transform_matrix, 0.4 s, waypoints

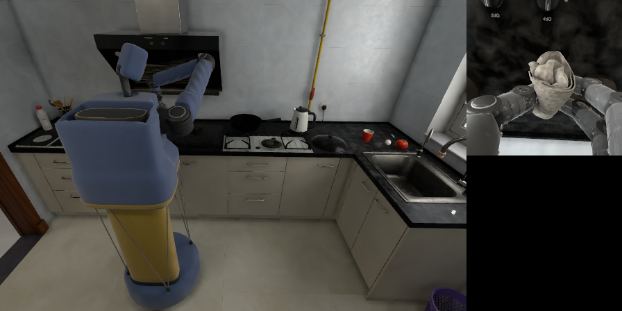R 741 69 979, 27 0 -96, 0 100 0, 16, tips 0 -10 176, 15 31 177, -15 25 178. Base. Camera -1048 -523 1754, 85 0 -53, 1 -100 1
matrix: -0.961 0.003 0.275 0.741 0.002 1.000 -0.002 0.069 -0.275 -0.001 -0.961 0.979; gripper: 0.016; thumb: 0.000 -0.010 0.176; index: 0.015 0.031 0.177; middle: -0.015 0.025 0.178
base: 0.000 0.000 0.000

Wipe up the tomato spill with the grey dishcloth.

matrix: -0.979 0.001 0.202 0.756 0.001 1.000 -0.001 0.014 -0.202 0.000 -0.979 1.020; gripper: 0.001; thumb: 0.000 -0.004 0.174; index: 0.015 0.028 0.177; middle: -0.015 0.017 0.176
base: 0.000 0.000 0.001
